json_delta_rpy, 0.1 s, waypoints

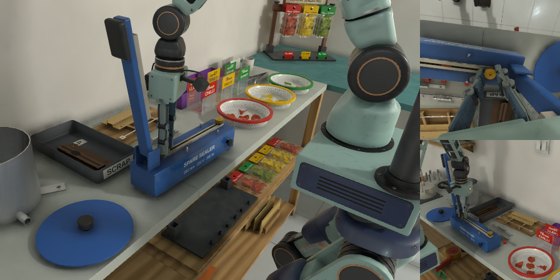R 410 181 886, 0 6 -100, -37 93 5, 24. Base. Camera -65 735 1307, 47 -74 -49, -82 -57 7

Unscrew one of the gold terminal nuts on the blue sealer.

{"arm": {"position": {"x": -0.3, "y": -0.5, "z": -0.2}, "rotation": {"roll": -0.3, "pitch": -1.4, "yaw": 26.9}, "grip": 0.14}, "base": {"forward": 0.0, "left": 0.1, "turn_left": 0.0}}
